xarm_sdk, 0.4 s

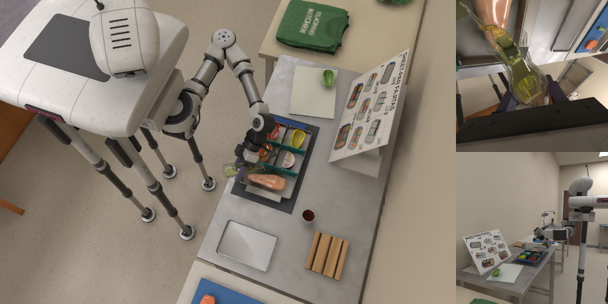R 463 -45 99, -24 -65 -72, 49 -72 49, 53. Base. Camera 722 -508 1361, -23 38 -90, 93 37 -8
arm.set_servo_cartesian([463.3, -45.2, 99.0, 145.6, 29.4, 15.7])
arm.set_gripper_position(412)
base.move(0.0, 0.0, 0.0)

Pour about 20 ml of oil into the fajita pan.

arm.set_servo_cartesian([490.8, -46.9, 99.6, 137.3, 13.3, -5.7])
arm.set_gripper_position(336)
base.move(-0.1, 0.2, 0.0)
